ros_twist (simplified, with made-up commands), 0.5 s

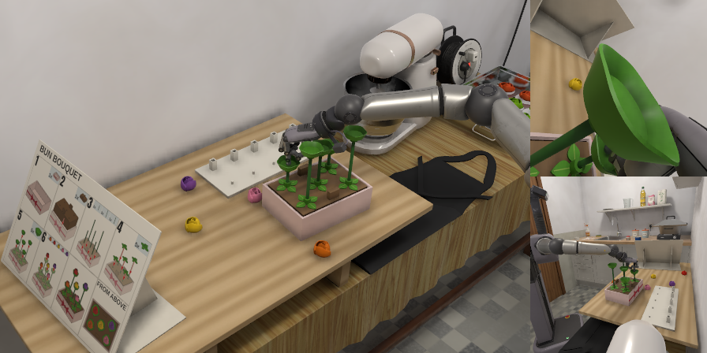R 591 -455 265, 20 -2 -98, 98 -8 20, 0, tips 18 37 68, 15 40 105, 5 36 62, -9 34 56. Base. Camera 564 830 1167, 5 -80 -59, -100 -8 2

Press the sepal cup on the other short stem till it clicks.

twist: {linear: {x: -0.001, y: 0.000, z: -0.015}, angular: {x: 0.00, y: 0.00, z: 0.00}}
gripper: {position: 0.000}
thumb: {thumb_x: 0.000, thumb_y: 0.000, thumb_z: 0.000}
index: {index_x: 0.000, index_y: 0.000, index_z: 0.000}
middle: {middle_x: 0.000, middle_y: 0.000, middle_z: 0.000}
ring: {ring_x: 0.000, ring_y: 0.000, ring_z: 0.000}
cmd_vel: {linear: {x: 0.000, y: 0.000}, angular: {z: 0.000}}
